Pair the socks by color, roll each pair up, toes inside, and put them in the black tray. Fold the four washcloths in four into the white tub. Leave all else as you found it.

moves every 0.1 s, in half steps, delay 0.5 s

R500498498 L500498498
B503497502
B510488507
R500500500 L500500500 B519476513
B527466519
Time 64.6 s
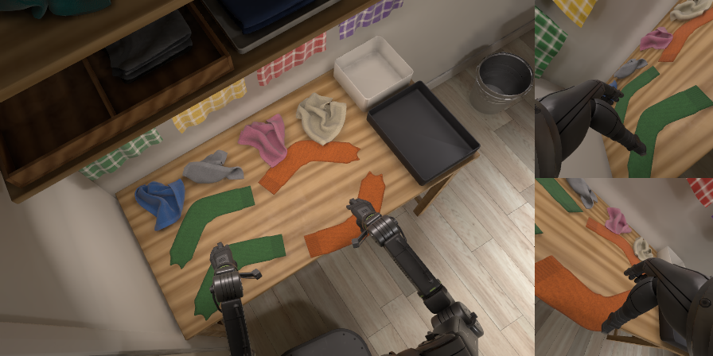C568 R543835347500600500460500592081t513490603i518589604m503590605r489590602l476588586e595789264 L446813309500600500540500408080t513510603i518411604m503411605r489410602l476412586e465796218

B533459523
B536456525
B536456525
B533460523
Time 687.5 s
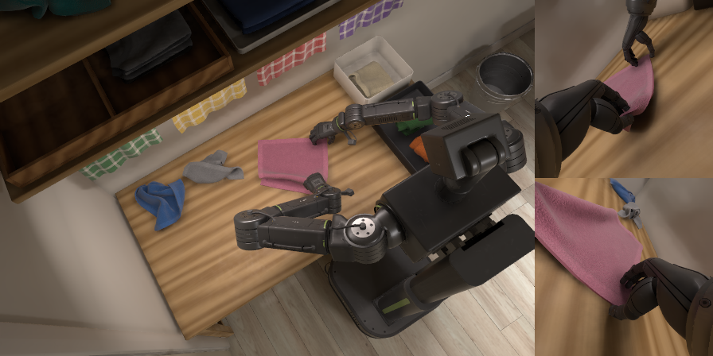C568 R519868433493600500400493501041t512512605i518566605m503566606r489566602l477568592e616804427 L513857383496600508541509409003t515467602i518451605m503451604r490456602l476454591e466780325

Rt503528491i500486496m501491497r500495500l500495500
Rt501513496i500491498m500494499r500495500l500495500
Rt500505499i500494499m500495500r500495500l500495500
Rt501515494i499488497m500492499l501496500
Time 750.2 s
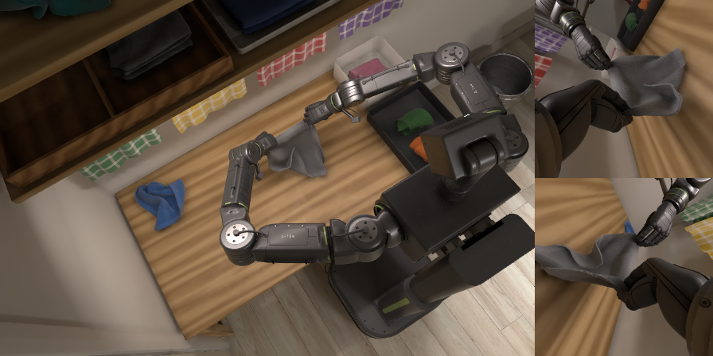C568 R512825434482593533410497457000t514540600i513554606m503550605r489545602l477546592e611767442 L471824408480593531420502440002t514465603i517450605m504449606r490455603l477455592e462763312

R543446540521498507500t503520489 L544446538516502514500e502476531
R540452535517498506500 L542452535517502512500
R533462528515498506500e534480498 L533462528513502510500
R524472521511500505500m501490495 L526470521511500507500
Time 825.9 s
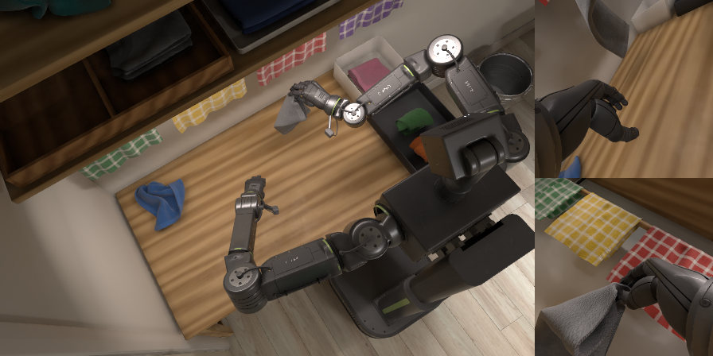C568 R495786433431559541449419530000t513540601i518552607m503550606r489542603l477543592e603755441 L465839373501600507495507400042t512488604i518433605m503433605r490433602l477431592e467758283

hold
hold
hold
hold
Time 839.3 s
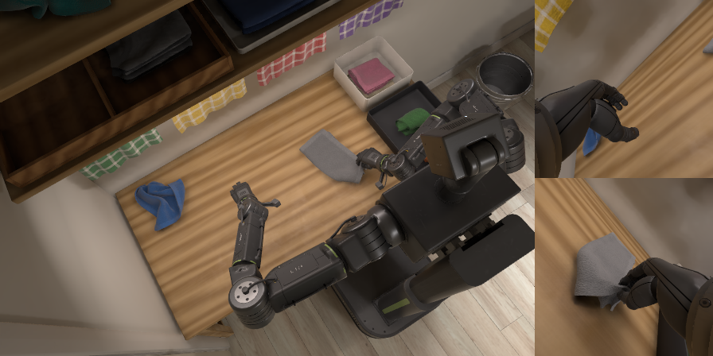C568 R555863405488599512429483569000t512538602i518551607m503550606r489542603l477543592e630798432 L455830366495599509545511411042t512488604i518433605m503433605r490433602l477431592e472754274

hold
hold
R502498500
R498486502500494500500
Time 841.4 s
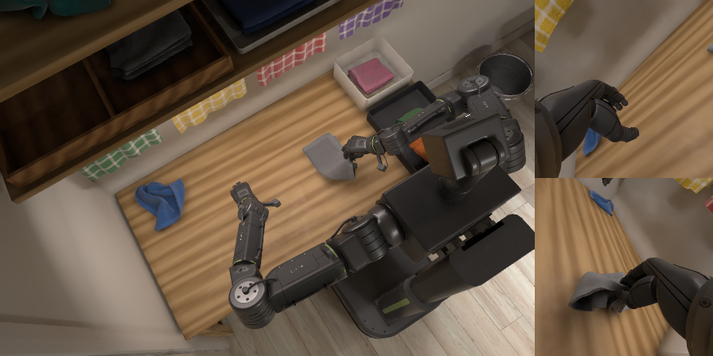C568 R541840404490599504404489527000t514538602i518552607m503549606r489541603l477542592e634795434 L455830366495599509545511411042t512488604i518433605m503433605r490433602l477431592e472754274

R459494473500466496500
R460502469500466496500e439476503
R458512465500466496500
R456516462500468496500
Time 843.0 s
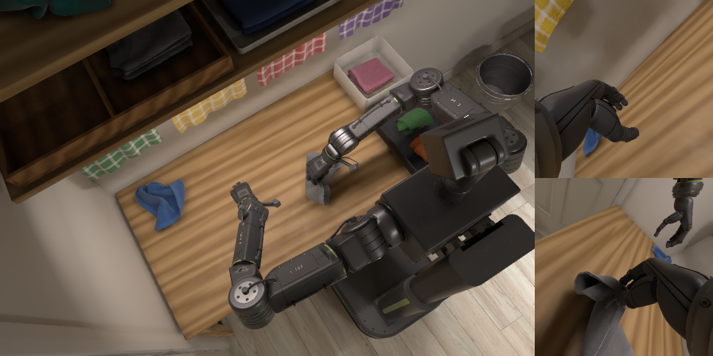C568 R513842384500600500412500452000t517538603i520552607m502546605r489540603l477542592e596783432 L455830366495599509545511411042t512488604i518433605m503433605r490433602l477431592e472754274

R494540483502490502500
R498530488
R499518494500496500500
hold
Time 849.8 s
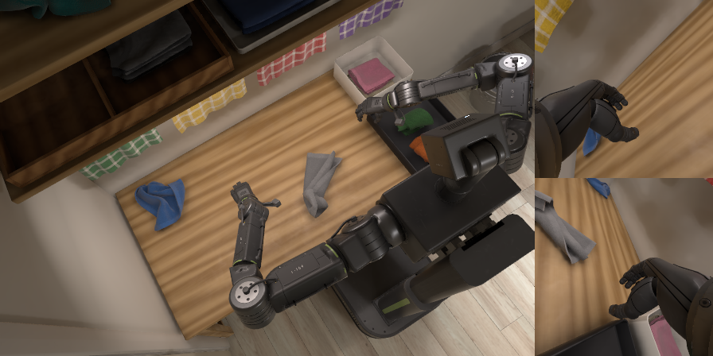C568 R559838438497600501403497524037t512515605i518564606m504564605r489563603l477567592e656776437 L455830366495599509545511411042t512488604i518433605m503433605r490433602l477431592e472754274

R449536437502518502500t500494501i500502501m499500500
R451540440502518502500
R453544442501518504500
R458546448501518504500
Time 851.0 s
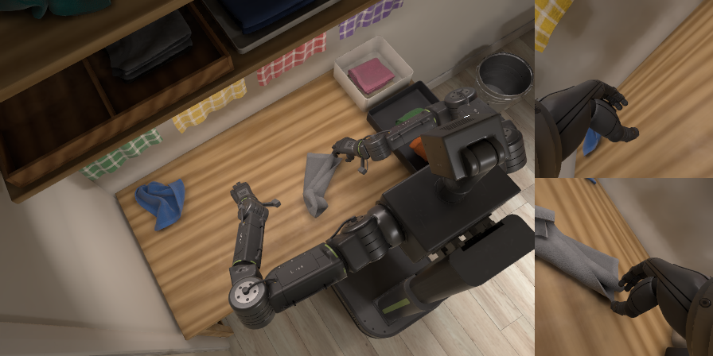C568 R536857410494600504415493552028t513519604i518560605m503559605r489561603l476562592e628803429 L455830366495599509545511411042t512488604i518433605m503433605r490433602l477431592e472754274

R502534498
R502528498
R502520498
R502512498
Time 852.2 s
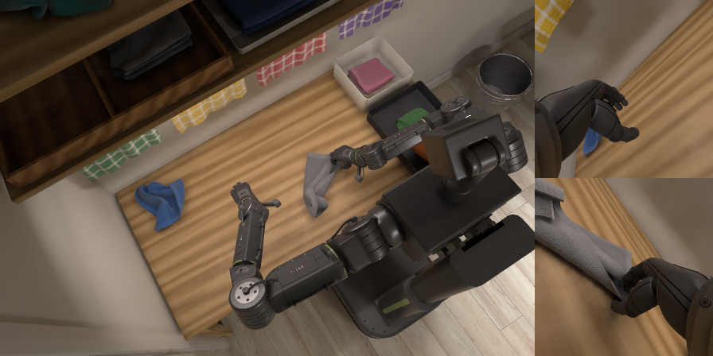C568 R534868409494600503416493553024t513521604i518558605m503558604r489557603l476558592e626809424 L455830366495599509545511411042t512488604i518433605m503433605r490433602l477431592e472754274

R496502503t503517491i500486495m500495499r500496500l500497500
Rt503518491m500494499l500497500
Rt503519490i499485495r500497500l500497500
Ri499485494m500494498r500497500l500497500
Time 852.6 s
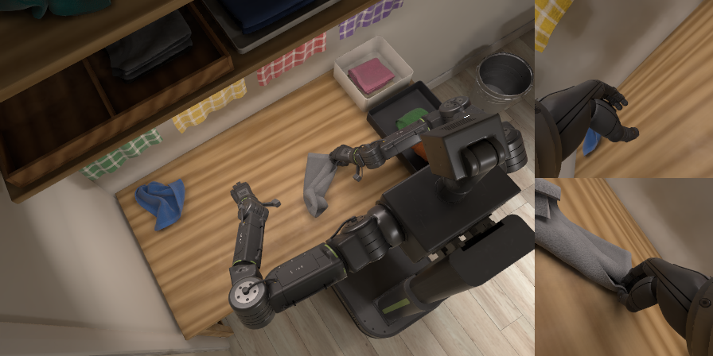C568 R533869410494600504416493553000t513539600i517550603m504552603r489553602l477554592e625809424 L455830366495599509545511411042t512488604i518433605m503433605r490433602l477431592e472754274

Rt503520489i498484494
Rm501494498r500498500l500498500
Rt503521488i498484493
Ri500483493m501494498r500498500l500498500
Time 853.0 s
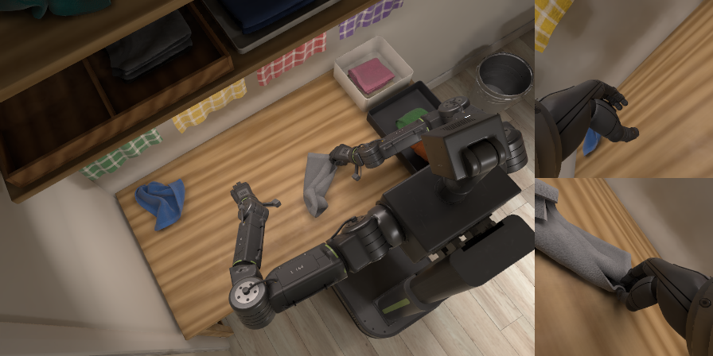C568 R532869411494600503416493553000t514539600i518549604m503548603r489548602l477550592e624809424 L455830366495599509545511411042t512488604i518433605m503433605r490433602l477431592e472754274

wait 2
Ri502482493m501494498
R506500501t505522488
R506494499
R508484499t503523487m500493497r500499500l500499500
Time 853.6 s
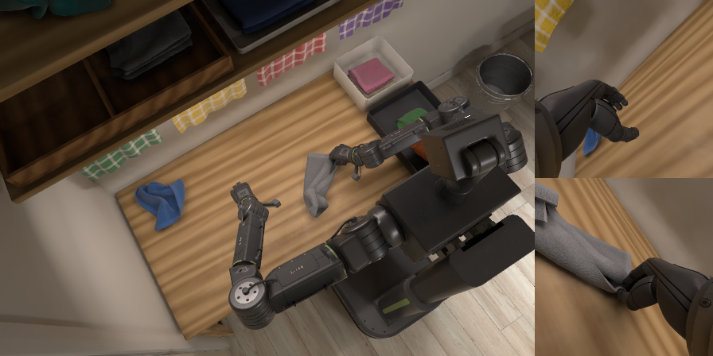C568 R532869411494600503416493553000t512539601i515549605m503547603r489544603l476546592e624809424 L455830366495599509545511411042t512488604i518433605m503433605r490433602l477431592e472754274

R510474497i498481492m500492497
R512466498m500491496r500499500l500498500
R514466498t503523486r500499500e506484515
R512470498r500499500
R510478497
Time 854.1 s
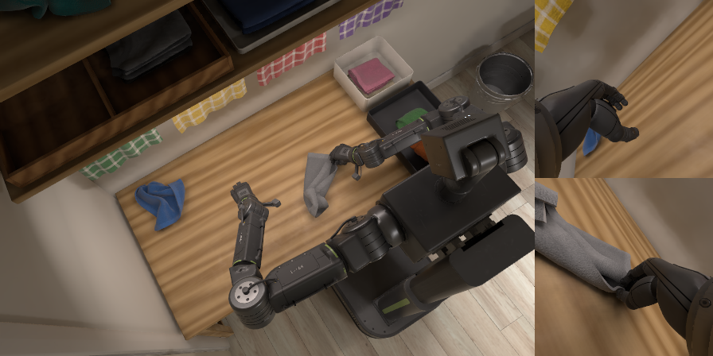C568 R533868411494600503416493553000t514539601i518549605m504548605r489544602l476546592e624809424 L455830366495599509545511411042t512488604i518433605m503433605r490433602l477431592e472754274

R506484497
hold
hold
Rr500499500
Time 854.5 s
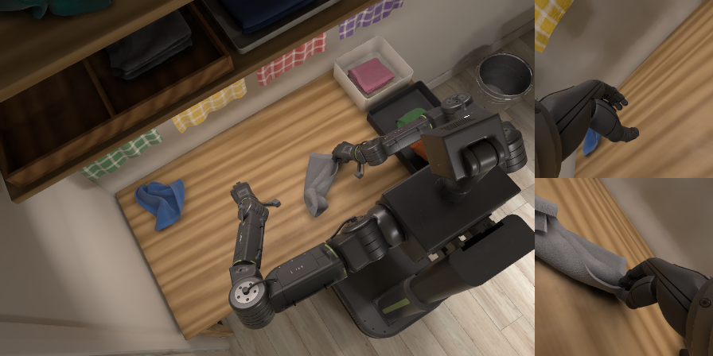C568 R534863410494600503416493553000t514540601i520548606m503546604r489542603l476544592e626807426 L455830366495599509545511411042t512488604i518433605m503433605r490433602l477431592e472754274

R502500500
hold
R500492500 L504498499500502500500
R496476500
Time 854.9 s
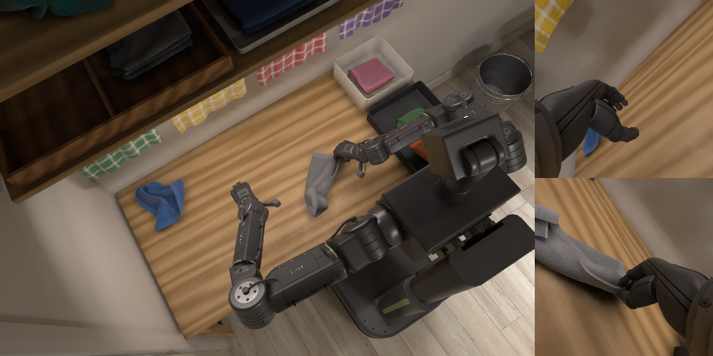C568 R535860410494600503416493553000t515540601i520548606m503546604r489542603l476544592e626806427 L455830366495599509545511411042t512488604i518433605m503433605r490433602l477431592e472754274

R490456501502502500500 L502496498500504500500
R484438502502502502500 L502494498500506500500
R481428506502504502500 L502494498500510500500
R477422507502504502500e473472519 L502494496500510500500
R477422507502504502500e469470518 L502494496500510500500
R475422509502502502500e468468518 L502494496500508500500
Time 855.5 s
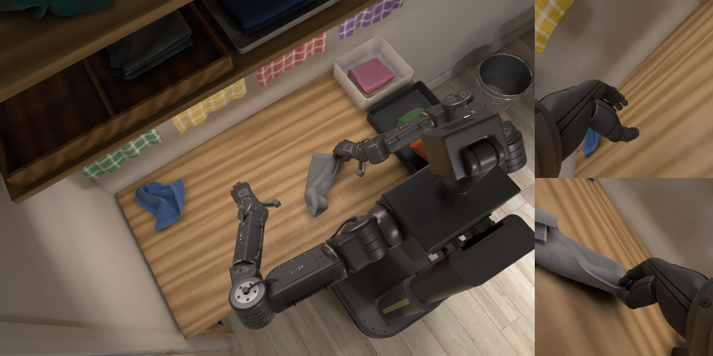C568 R534858410494600503416493553000t515540601i520548606m503546604r489541603l476544592e626805428 L455830366495599509544510411042t512488604i518433605m503433605r490433602l477431592e472754274

R472424511503502504500e468470516 L502494496500508500500
R470426510503502504500i496481491e463456522 L502494496500508500500
R470428512503502506500e460436529 L502494496500508500500
R468428516505502507500e458420533 L502494496500510500500
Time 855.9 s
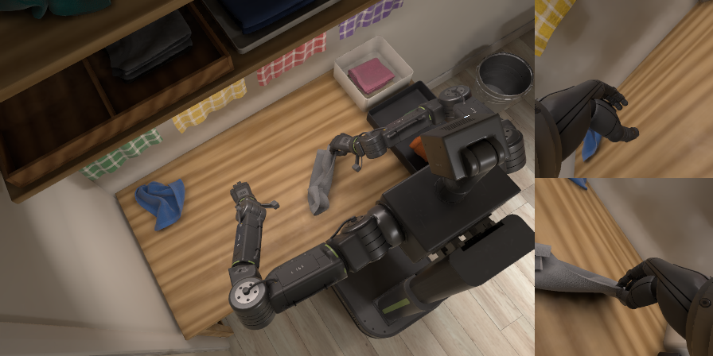C568 R531846411493600505417491555000t515540601i520548606m503546604r489541603l476544592e623802430 L455829366496599510539510409042t512488604i518433605m503433605r490433602l477431592e472753274

R466430518505502507500e458414531 L504494497500510500500
R463430520505502507500e457410525 L504492497500510500500
R463432522505502507500e461406521 L504492497502508500500
R463432524505502509500e464404516 L502494496502508500500
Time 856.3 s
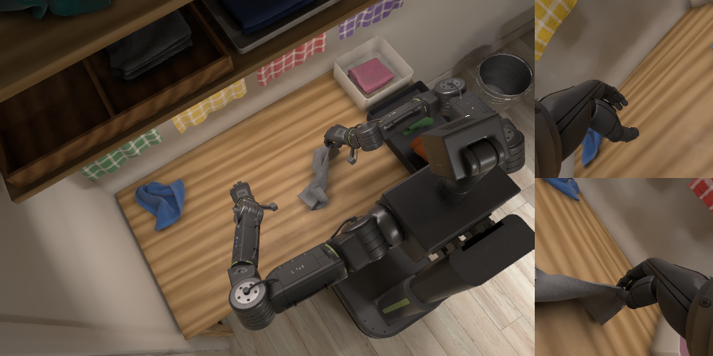C568 R525833413491599506418489556000t514540601i519548606m503546604r489541603l476544592e617796433 L455828365497599510535510407042t512488604i518433605m503433605r490433602l477431592e472751274

R463432524505504509500e465404510 L502494496500508500500
R463430524505504509500e471402506 L502494496500510500500
R465430524505502509500e470414498 L504494497500510502500
R465432526507502509500e478436497 L504494497500508502500
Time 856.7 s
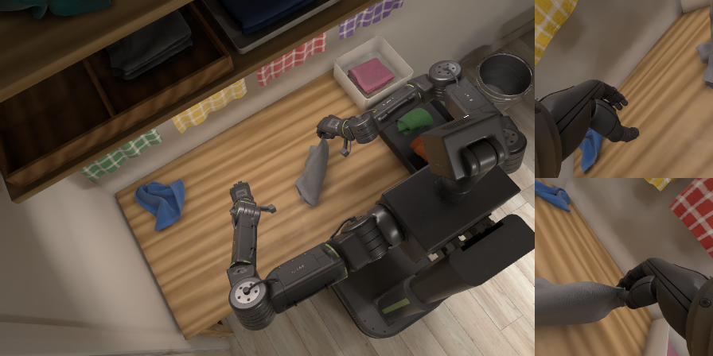C568 R518821416487599510419484556000t514540601i519548606m503546604r489541603l476544592e609782438 L455827365497599510529510405042t512488604i518433605m503433605r490433602l477431592e472750274

R467432524509502511500 L504494497500508500500
R467432526509504511500 L502494498500508500500
R467432526509504511500 L502494498500510500500
R467432526509502511500 L504494497500510500500
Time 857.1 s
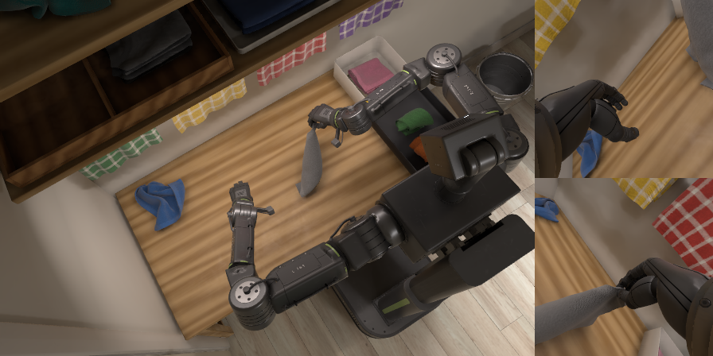C568 R511809421482598513421478557000t514540601i519548606m503546604r489541603l476544592e603765440 L455827364498599510524510403042t512488604i518433605m503433605r490433602l477431592e473748274

R467436524509502511500 L504494497500508500500
R471438525508502513500e485472492 L504494497500508500500
R475448521509502511500e485476492 L504494497500506500500
R482458516507502509500 L502496496500506500500
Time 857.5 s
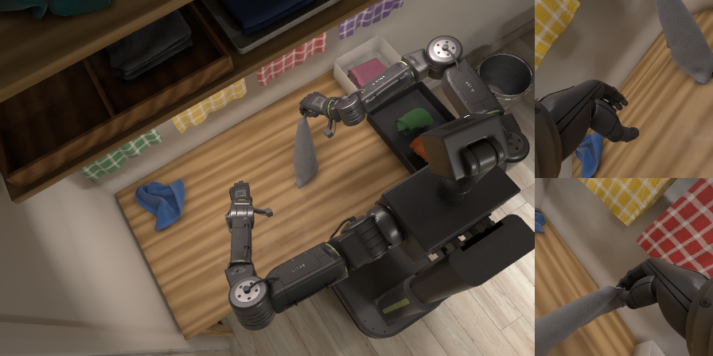C568 R504797425477596518424471558000t514540601i519548606m503546604r489541603l476544592e600755440 L455826364498599510519510402042t512488604i518433605m503433605r490433602l477431592e473747274

R489472511 L502496498
hold
R502494502502500502500
hold
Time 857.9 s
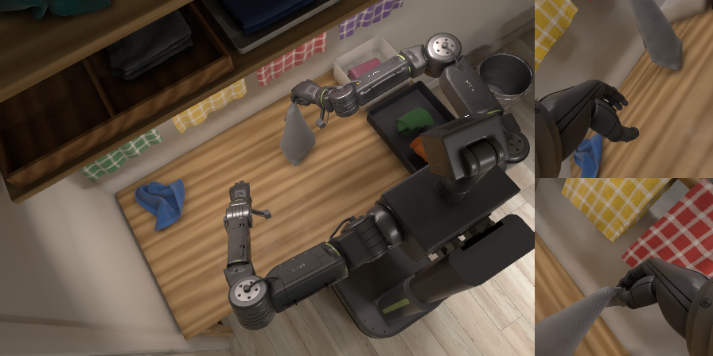C568 R498786430471593522426463557000t514540601i519548606m503546604r489541603l476544592e598751439 L455825363499599510514510401042t512488604i518433605m503433605r490433602l477431592e473746274

hold
hold
hold
hold
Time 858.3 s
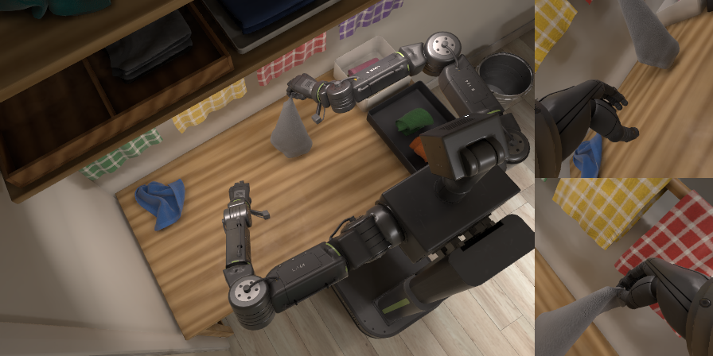C568 R495782432469592525428460557000t514540601i519548606m503546604r489541603l476544592e596749438 L455825363499599510512510401042t512488604i518433605m503433605r490433602l477431592e473745274

hold
R504498500
hold
hold
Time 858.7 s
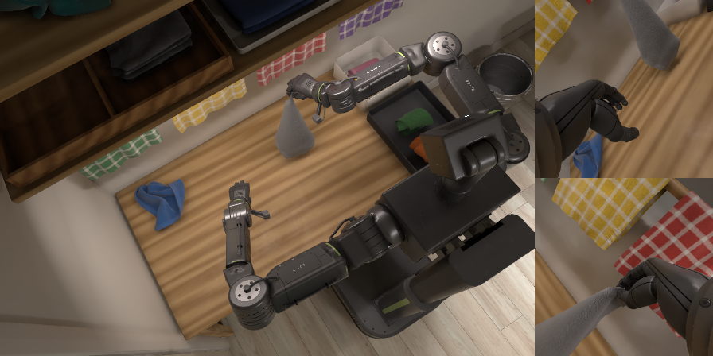C568 R495782432468591525428459556000t514540601i519548606m503546604r489541603l476544592e597749438 L455825363499599510512510401042t512488604i518433605m503433605r490433602l477431592e473745274

hold
hold
hold
hold
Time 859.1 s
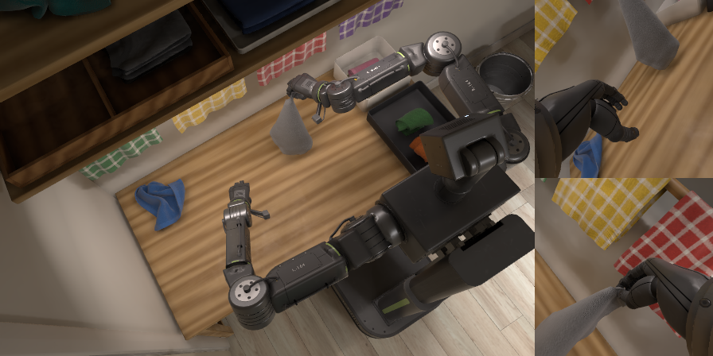C568 R495782432468591525428459556000t514540601i519548606m503546604r489541603l476544592e597749438 L455825363499599510512510401042t512488604i518433605m503433605r490433602l477431592e473745274

hold
hold
hold
hold
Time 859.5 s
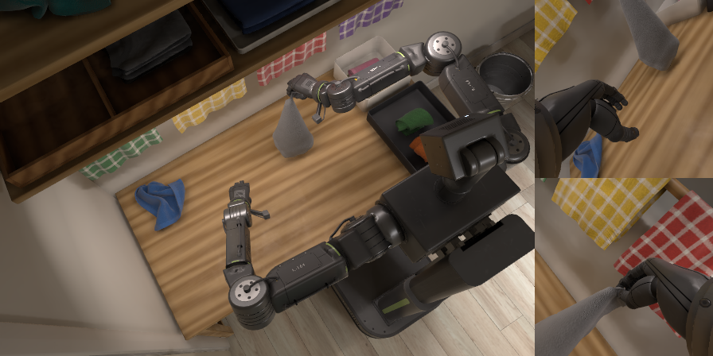C568 R495782432468591525428459556000t514540601i519548606m503546604r489541603l476544592e597749438 L455825363499599510512510401042t512488604i518433605m503433605r490433602l477431592e473745274

hold
hold
hold
hold
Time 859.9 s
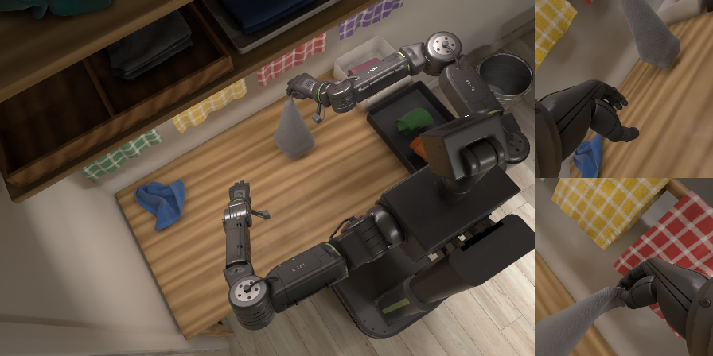C568 R495782432468591525428459556000t514540601i519548606m503546604r489541603l476544592e597749438 L455825363499599510512510401042t512488604i518433605m503433605r490433602l477431592e473745274

hold
hold
hold
hold
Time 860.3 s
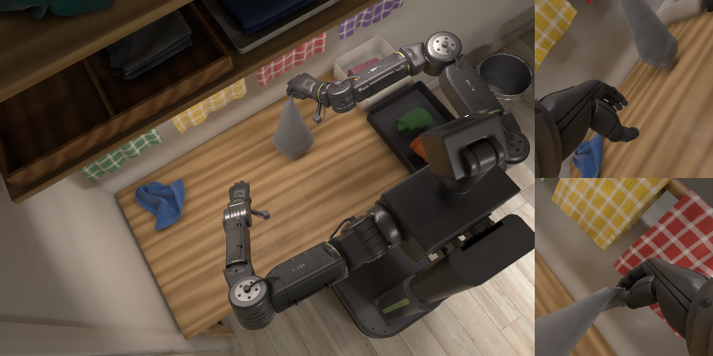C568 R495782432468591525428459556000t514540601i519548606m503546604r489541603l476544592e597749438 L455825363499599510512510401042t512488604i518433605m503433605r490433602l477431592e473745274

hold
hold
hold
hold
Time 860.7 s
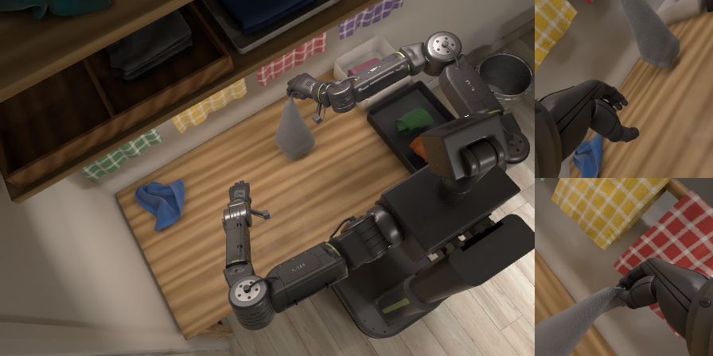C568 R495782432468591525428459556000t514540601i519548606m503546604r489541603l476544592e597749438 L455825363499599510512510401042t512488604i518433605m503433605r490433602l477431592e473745274

hold
hold
hold
hold
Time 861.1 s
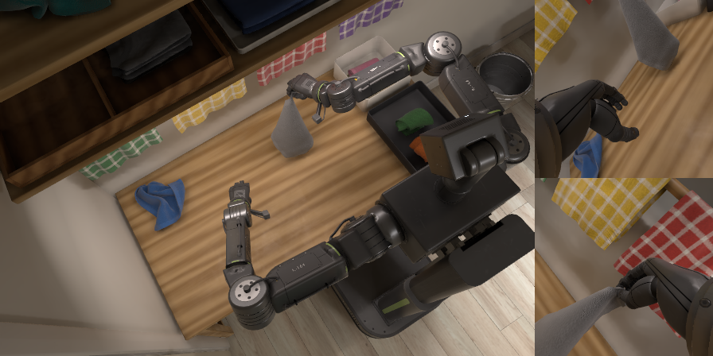C568 R495782432468591525428459556000t514540601i519548606m503546604r489541603l476544592e597749438 L455825363499599510512510401042t512488604i518433605m503433605r490433602l477431592e473745274

hold
hold
hold
hold
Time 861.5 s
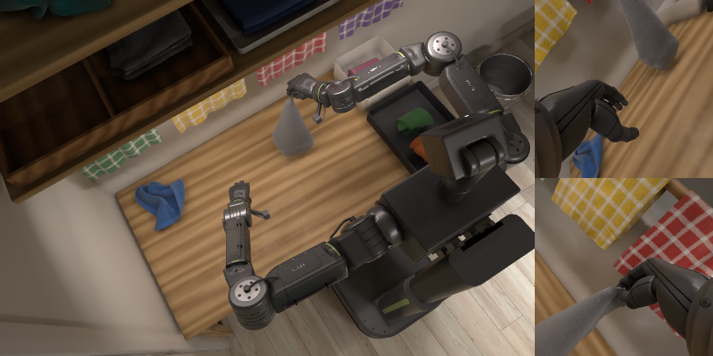C568 R495782432468591525428459556000t514540601i519548606m503546604r489541603l476544592e597749438 L455825363499599510512510401042t512488604i518433605m503433605r490433602l477431592e473745274

hold
hold
hold
hold
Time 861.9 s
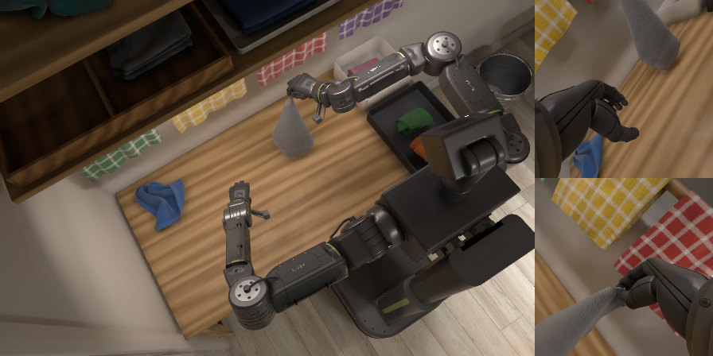C568 R495782432468591525428459556000t514540601i519548606m503546604r489541603l476544592e597749438 L455825363499599510512510401042t512488604i518433605m503433605r490433602l477431592e473745274

hold
hold
hold
hold
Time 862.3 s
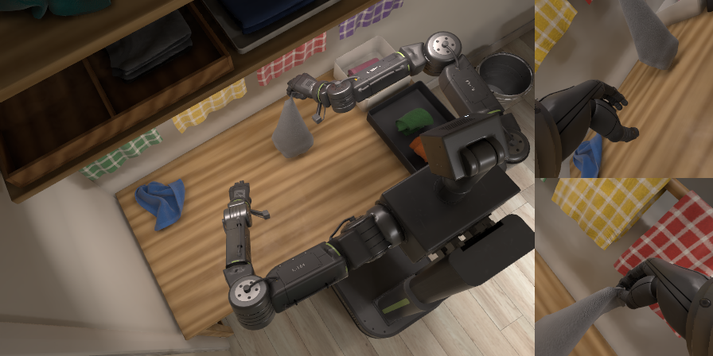C568 R495782432468591525428459556000t514540601i519548606m503546604r489541603l476544592e597749438 L455825363499599510512510401042t512488604i518433605m503433605r490433602l477431592e473745274

hold
hold
hold
hold
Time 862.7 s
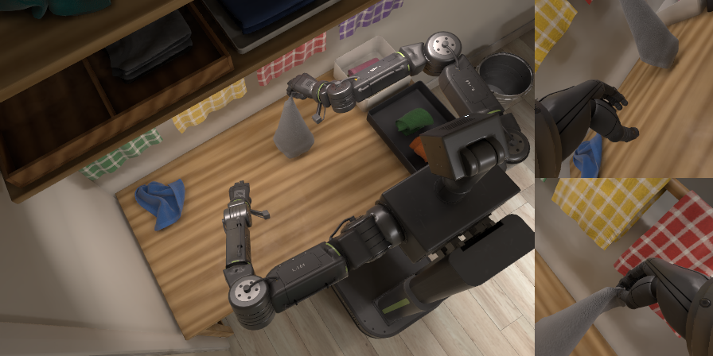C568 R495782432468591525428459556000t514540601i519548606m503546604r489541603l476544592e597749438 L455825363499599510512510401042t512488604i518433605m503433605r490433602l477431592e473745274

hold
hold
hold
hold
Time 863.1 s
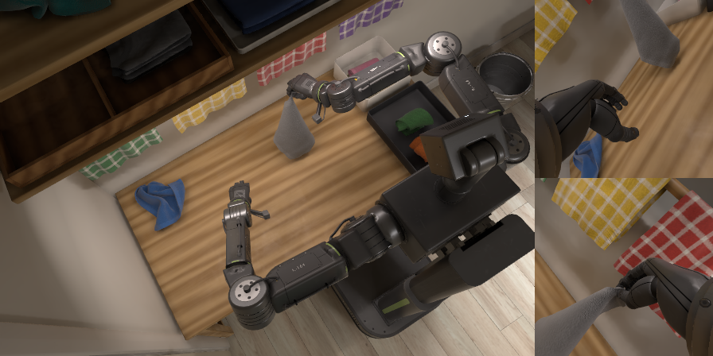C568 R495782432468591525428459556000t514540601i519548606m503546604r489541603l476544592e597749438 L455825363499599510512510401042t512488604i518433605m503433605r490433602l477431592e473745274

hold
hold
hold
hold
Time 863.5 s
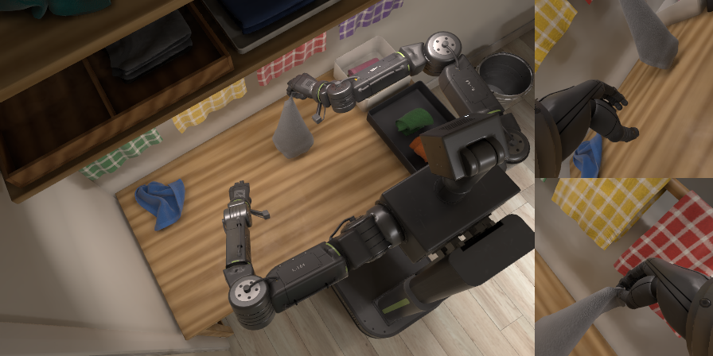C568 R495782432468591525428459556000t514540601i519548606m503546604r489541603l476544592e597749438 L455825363499599510512510401042t512488604i518433605m503433605r490433602l477431592e473745274

hold
hold
hold
hold
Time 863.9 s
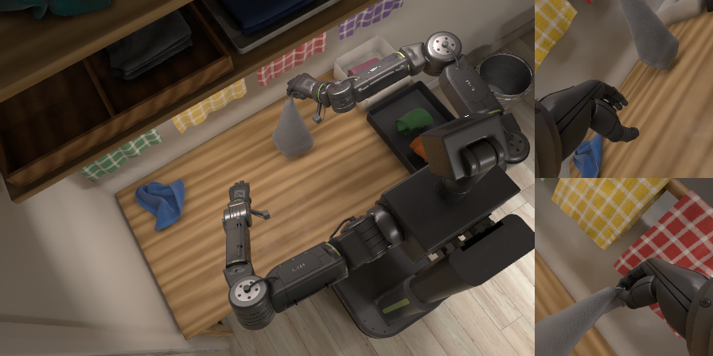C568 R495782432468591525428459556000t514540601i519548606m503546604r489541603l476544592e597749438 L455825363499599510512510401042t512488604i518433605m503433605r490433602l477431592e473745274

R494498503500496500500
R483498508500490500500
R472498515500482500500
R466500518500476502500
R466500518500472502500
